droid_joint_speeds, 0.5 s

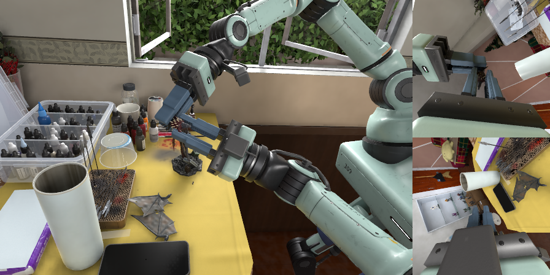R joints 14 34 41 88 -24 19 55, 541 5 239, 55 59 -59, -29 -52 -80, 12. L joints 42 78 71 116 144 59 147, 512 28 233, 90 -31 31, 44 67 -60, 21. Torso joints 280. Camera 517 427 459, -10 -85 -52, -99 8 7

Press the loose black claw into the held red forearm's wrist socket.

[0.02, 0.04, 0.02, -0.05, 0.01, 0.03, -0.03, 0.98, 0.00, 0.00, 0.00, 0.00, 0.00, 0.00, 0.00, 0.99, 0.000]
